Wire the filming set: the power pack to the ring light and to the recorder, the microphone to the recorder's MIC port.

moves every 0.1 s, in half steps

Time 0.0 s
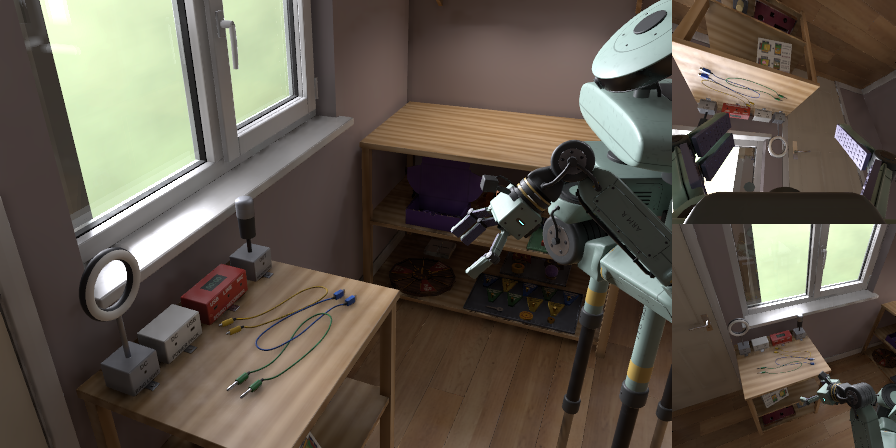C528 R552642489432573502496499400120e651657451

hold
B502502500
B506506500
B511513500
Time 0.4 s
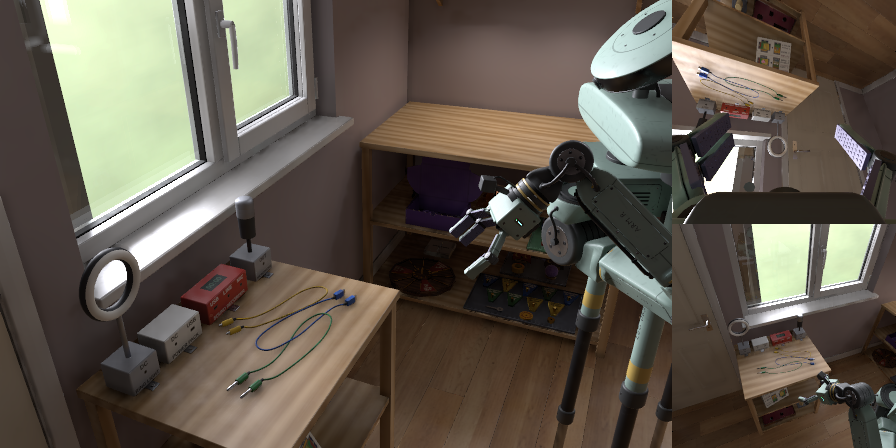C528 R550642487432573502496499400120e650657450

B516520500
B522526500
B527530500
B530534500
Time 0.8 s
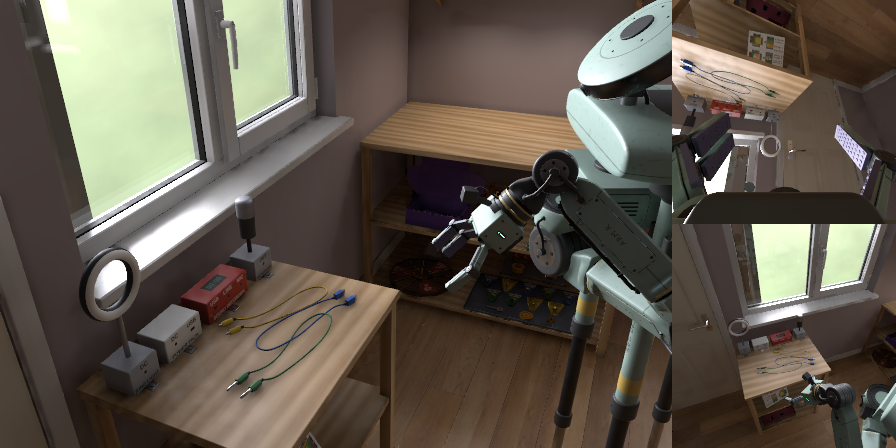C528 R540642476432573502496499400120e641657441

B532538500
B535541499
B536541499
B536542500
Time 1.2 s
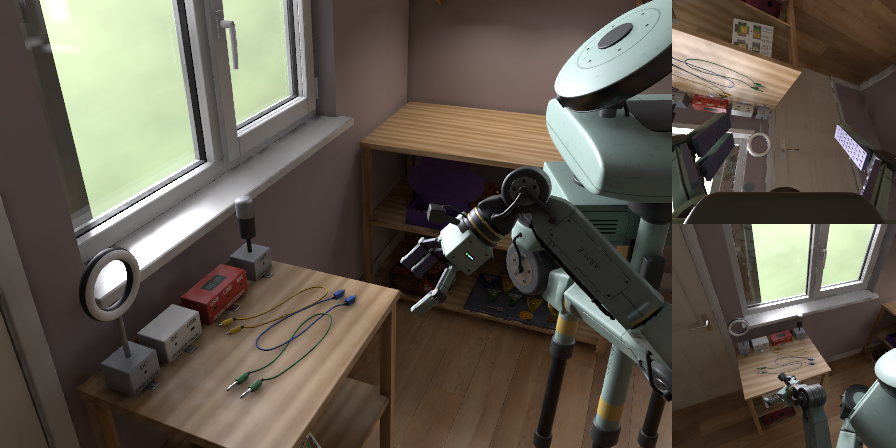C528 R524642460432573502496499400120e625657425

B535541500
B532538500
B531535500
B527531500
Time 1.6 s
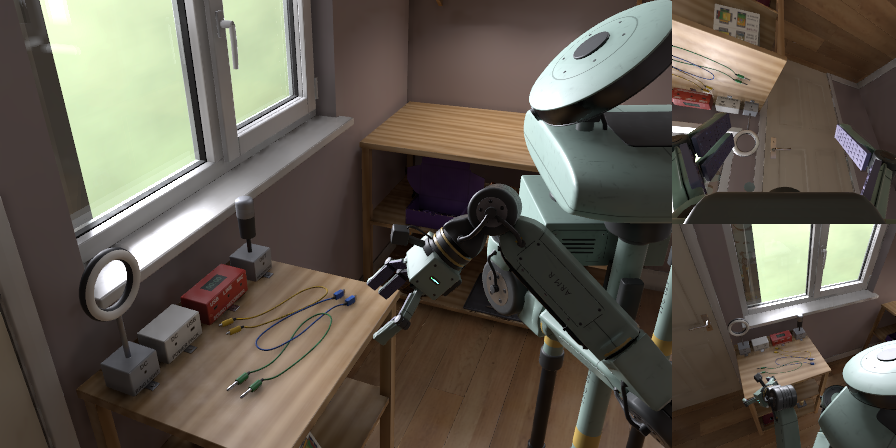C528 R509643445432573502496499400120e610657409

B523526500
B517521500
B512515500
B507508500
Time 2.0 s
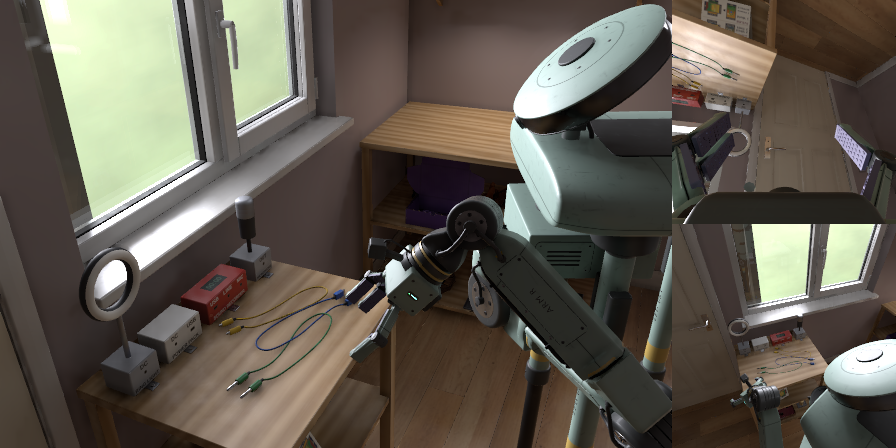C528 R501643437432573502495499400120e601657400

hold
hold
hold
hold
hold
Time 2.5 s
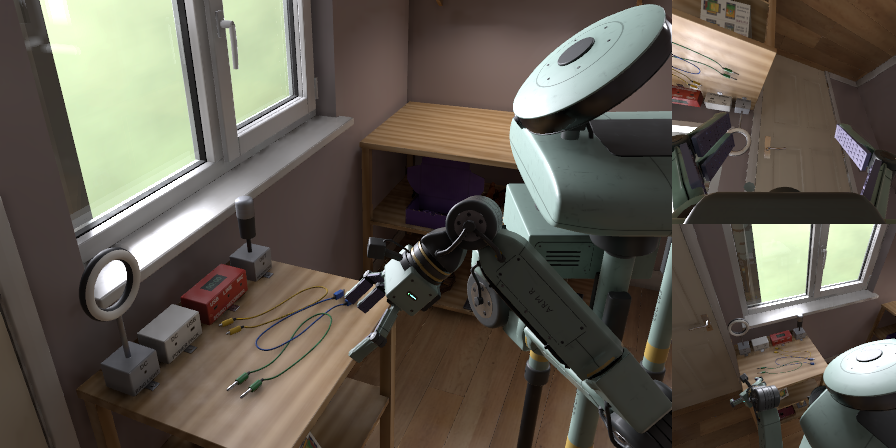C528 R501642437432573502496499400120e600657400

hold
R484476508510506510460
R464448517521514519460
R452430523529520528460
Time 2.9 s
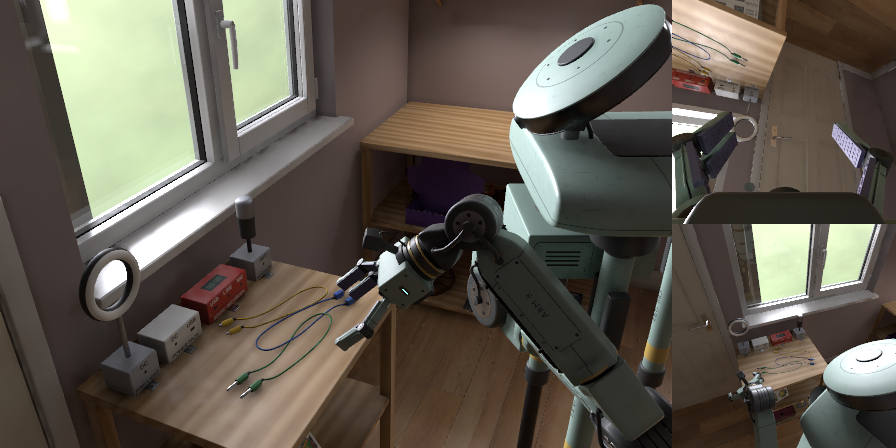C528 R496635440426566514489508401112e597659398

R443416527535524533460
R437404532540528536460
R430392534545532540460
R426382536550534544465
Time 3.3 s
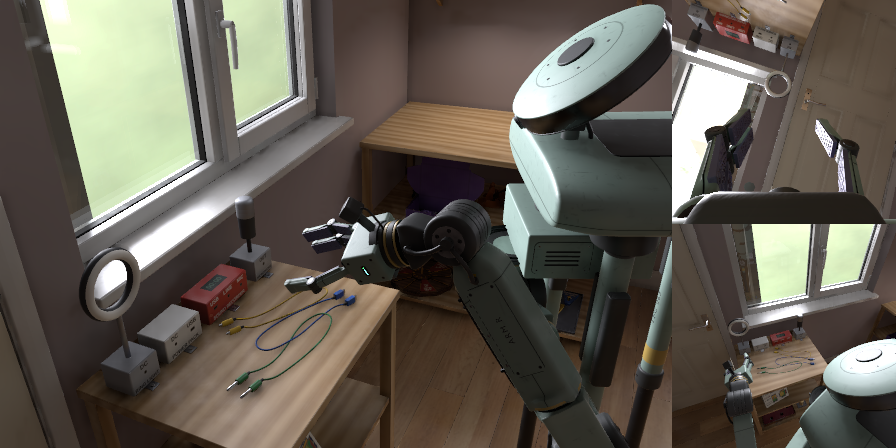C528 R483614446419536546463530412076e580666395

R425378538554536545500
R422374538557538547500
R425374538557536544500
R425374538560536544500
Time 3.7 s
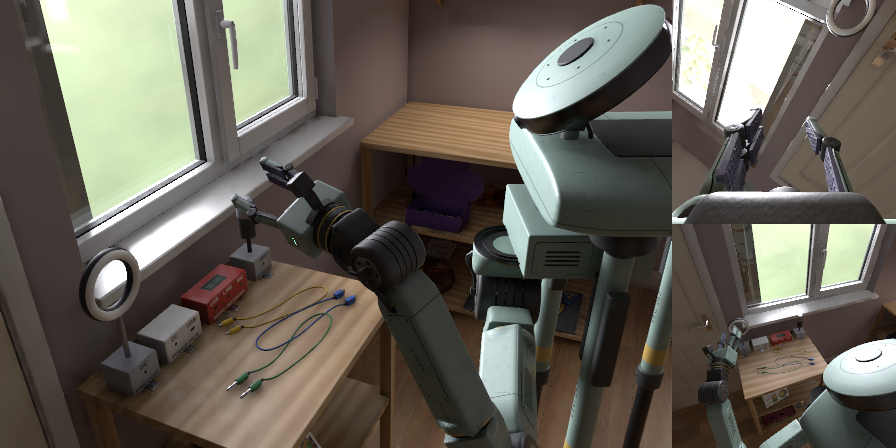C528 R466587454432487572431544443055e552675398

R425376538562534544500
R425378538566532542500
R428380537568530540500
R433390537568526536500
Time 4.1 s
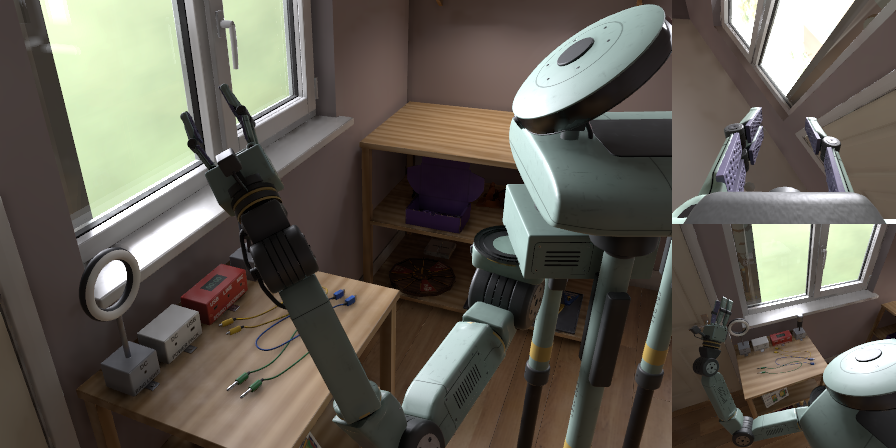C528 R451561462461437567409538482055e519681415

R436400536573524529500
R444422532570520521500
R454438530566518516500
R462456529565516511500
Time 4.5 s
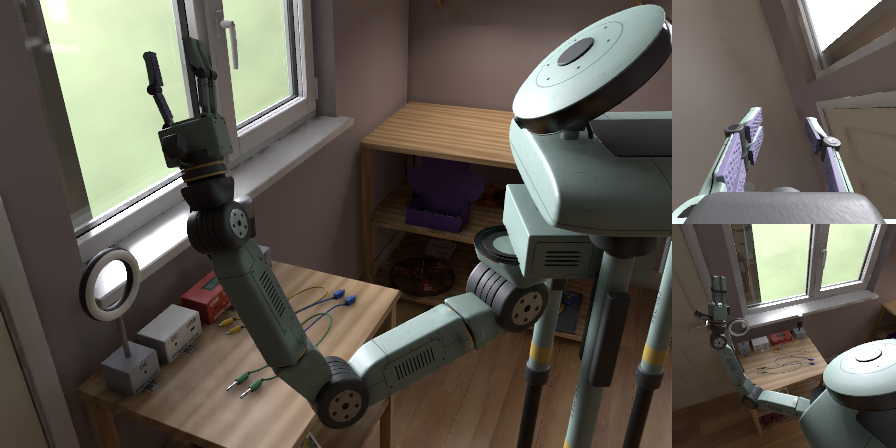C528 R440545469480408533404525513055e493683448

R468476528560512504500
R472488526558512500500
R479504527556512493500
R487520530555512488500
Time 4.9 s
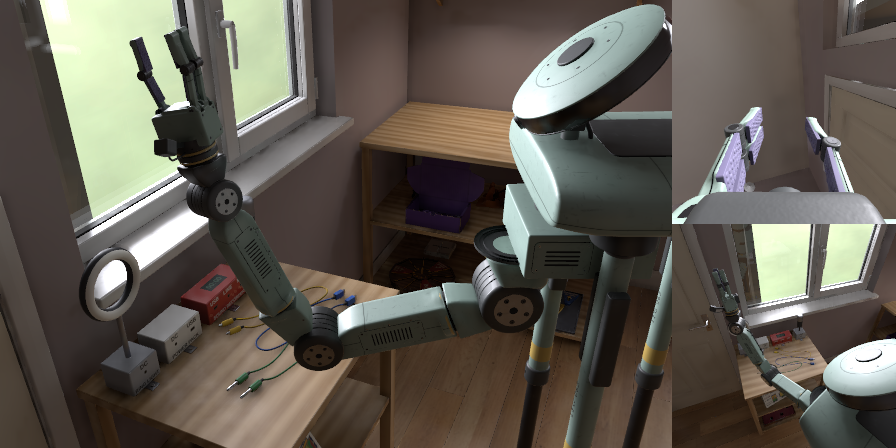C528 R434544475479402496407519531055e485685486

R491534528552512485500
R495552532552512479500
R500570536553514475500
R505588539552518469500
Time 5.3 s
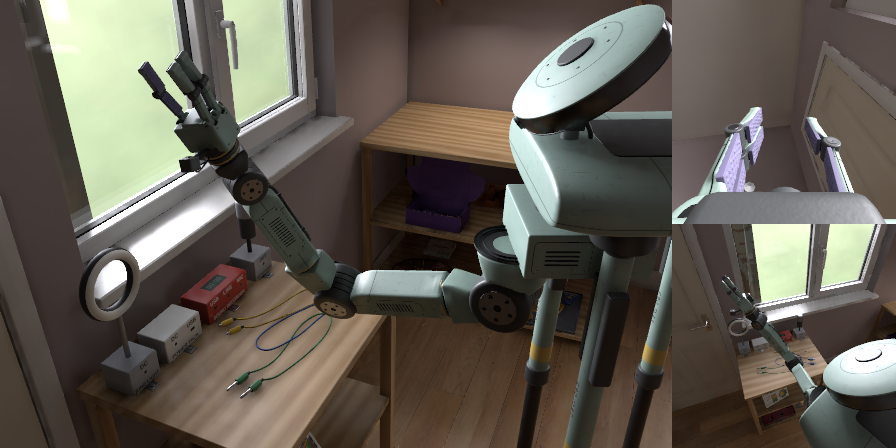C528 R433556483462414465414519547055e495685526

R509604540551520464500
R514624544550522458500
R519636548547524453500
R521642547547526450500e674438621
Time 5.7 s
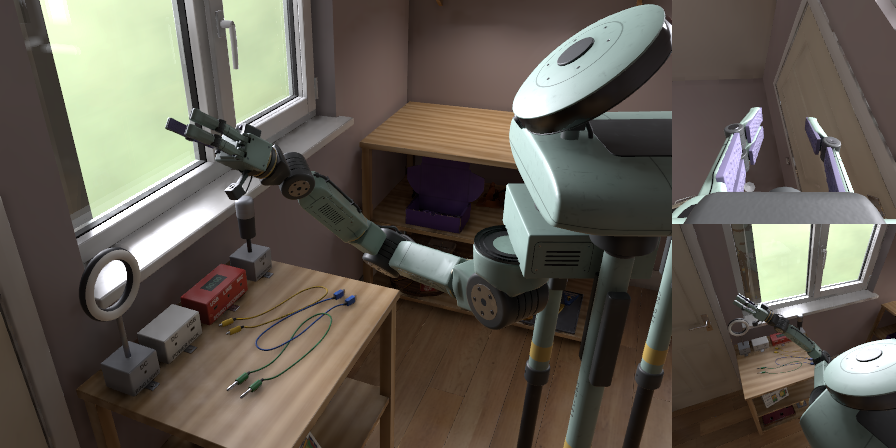C528 R437583493432446450431524568055e524681559

R525650550548528446500
R528652552546528445500
R531650552543528445500e645420542
R529652553542528444500e626416525
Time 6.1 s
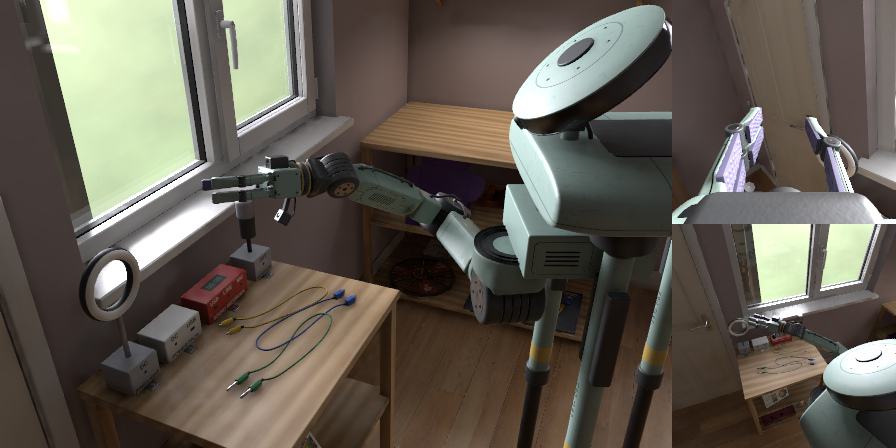C528 R443615504409493458458521588055e558668575

R531650557540528442500e604416510
R532650560541526441500e578418500
R532648560540526440500e555416495
R532646563538526441500e531418489
